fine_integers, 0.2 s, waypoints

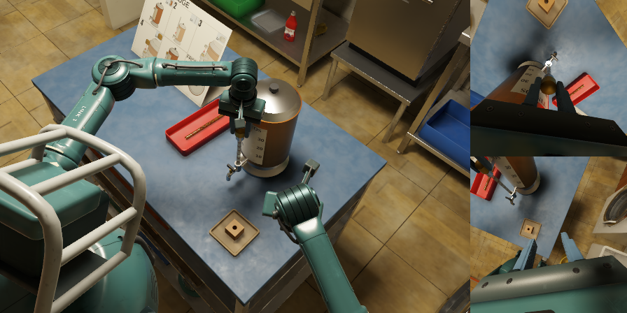R 452 -99 321, 33 26 -91, 62 -78 1, 49. L 554 183 247, 1 0 -100, -54 84 0, 29. Base. Camera 75 -329 1120, 39 43 -82, 77 -64 3
45189,-9904,32110,-27754,-9696,-6175,4934,55424,18262,24744,-8744,30116,20,2910,0,0,0

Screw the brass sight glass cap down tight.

45204,-9915,32107,-27748,-9717,-6188,4934,55439,18257,24748,-1006,31436,114,1796,0,0,-1
